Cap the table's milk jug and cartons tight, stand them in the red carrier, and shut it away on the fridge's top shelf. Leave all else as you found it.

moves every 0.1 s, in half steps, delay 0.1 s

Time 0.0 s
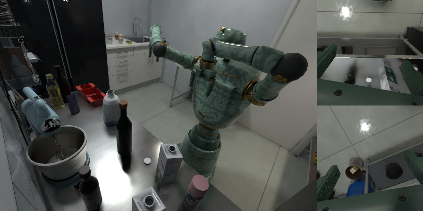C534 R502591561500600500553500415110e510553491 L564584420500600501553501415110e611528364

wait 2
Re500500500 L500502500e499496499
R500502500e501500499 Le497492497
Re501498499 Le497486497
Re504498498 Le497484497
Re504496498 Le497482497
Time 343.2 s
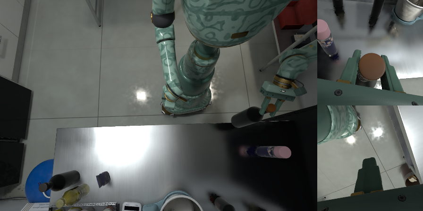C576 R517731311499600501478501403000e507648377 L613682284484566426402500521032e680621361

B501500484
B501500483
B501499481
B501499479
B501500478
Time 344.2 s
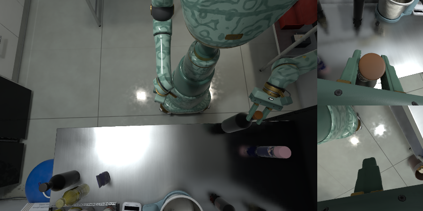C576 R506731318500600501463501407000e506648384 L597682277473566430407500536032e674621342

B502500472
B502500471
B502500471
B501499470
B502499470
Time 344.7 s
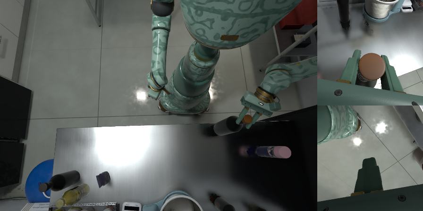C576 R500731324500600501453501412000e507648390 L586682273466566433411500546032e670621330

B502499470
B502500470
B501500470
B502500471
B502499472
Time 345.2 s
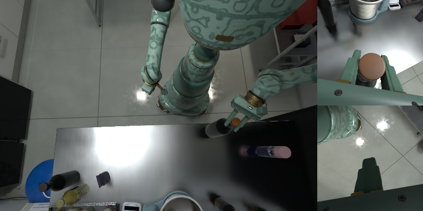C576 R494731331500600501444501417000e508648395 L574682271458566437417500555032e663621318

B502499473
B501499473
B501500474
B501500475
B502500476
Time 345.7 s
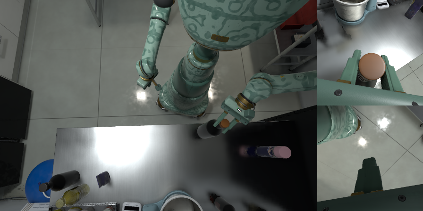C576 R489731337500600501436501423000e509648400 L563682270453566441422500563032e656621308

B502500478
B501500479
B501499481
B501499482
B501500484
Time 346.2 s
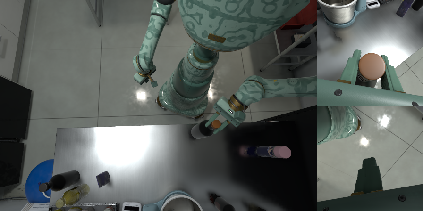C576 R486731342500600501431501428000e510648404 L554682270448566445427500569032e651621301

B501500486
B501500488
B501500490
B500500492
B500500494
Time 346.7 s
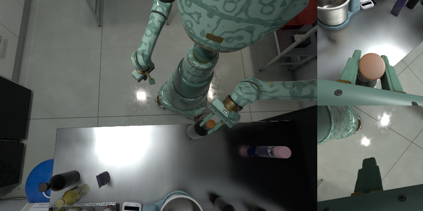C576 R484731345500600501428501431000e511648406 L550682270446566447430500572032e647621297

B500500496
hold
hold
L500496492500502500500
L498496478500504500500
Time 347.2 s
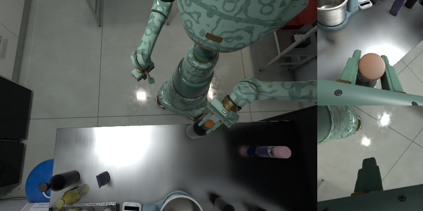C576 R484731346500600501427501431000e512648406 L549682269446566448431500572032e646621296

L496496454500508500500
L494496434500512498500
L492498416500514498500
L492500410500514498500
L492498410500514498500
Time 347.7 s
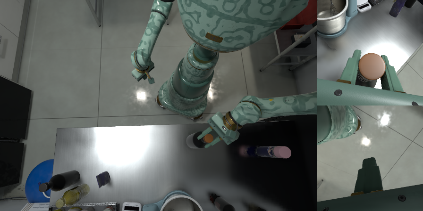C576 R484731346500600501427501431000e512648406 L547683254442567454438500578032e644615290

L494500412502514498500
L494504418502514498500
L496510432500512498500
L498518456
L500522482
